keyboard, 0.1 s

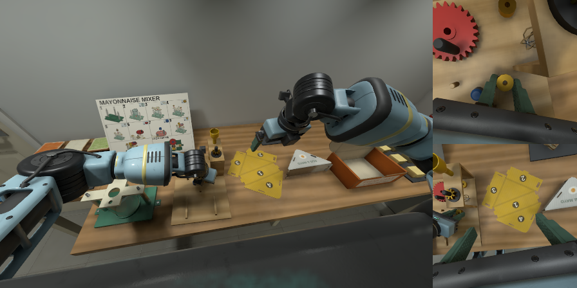R 178 331 342, -7 94 32, 97 -1 25, 109. L -45 555 351, 11 94 32, 94 0 -33, 29. Base. Head -8 44. Camera 580, 0 69 72, 100 0 0

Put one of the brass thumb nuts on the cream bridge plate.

L> r5 x11
